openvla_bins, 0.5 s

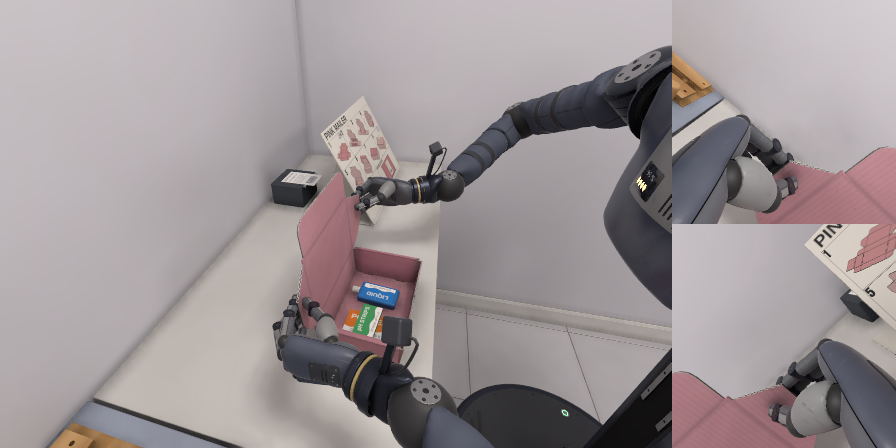R 45 -46 730, -76 50 -43, -64 -41 65, 3, tips 15 35 125, 21 53 126, 4 51 126, -12 52 122, -27 57 109. L -54 123 490, -22 -42 88, 97 -16 16, 0, tips 15 -38 124, 23 -51 126, 4 -52 124, -13 -51 122, -27 -50 109. Base. Camera 543, -4 -83 -56

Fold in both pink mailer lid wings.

140 136 113 130 185 167 0 131 146 119 127 115 123 129 123 125 129 124 126 129 124 128 149 123 132 124 71 88 0 128 128 128 128 128 128 128 128 128 128 127 128 128 128 128 128 128 128
